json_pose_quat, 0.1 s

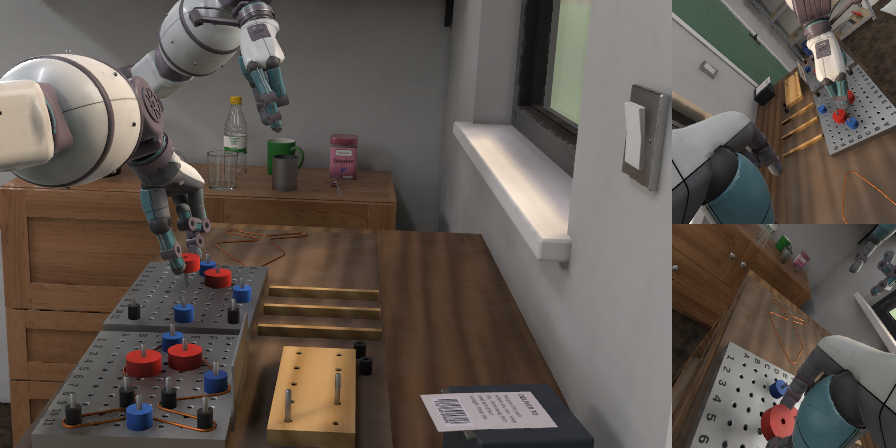R 563 -21 80, 21 -3 -98, 32 95 4, 20, tips 21 29 153, 23 84 155, 9 55 79. L 662 258 243, 21 2 -98, -26 96 -3, 46, tips 20 -13 152, 22 -103 153, 9 -54 93. Camera 770 -1279 463, 1 97 -25, 100 0 4
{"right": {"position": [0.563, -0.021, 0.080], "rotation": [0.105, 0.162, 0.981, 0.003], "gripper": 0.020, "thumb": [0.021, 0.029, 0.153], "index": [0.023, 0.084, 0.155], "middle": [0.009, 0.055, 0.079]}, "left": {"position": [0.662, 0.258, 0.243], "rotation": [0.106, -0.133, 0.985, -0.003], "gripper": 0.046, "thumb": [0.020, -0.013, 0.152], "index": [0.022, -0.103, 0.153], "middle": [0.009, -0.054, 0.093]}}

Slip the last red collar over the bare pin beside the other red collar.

{"right": {"position": [0.562, -0.021, 0.064], "gripper": 0.004, "thumb": [0.022, 0.037, 0.152], "index": [0.023, 0.077, 0.153]}, "left": {"thumb": [0.021, -0.013, 0.152], "middle": [0.009, -0.054, 0.094]}}
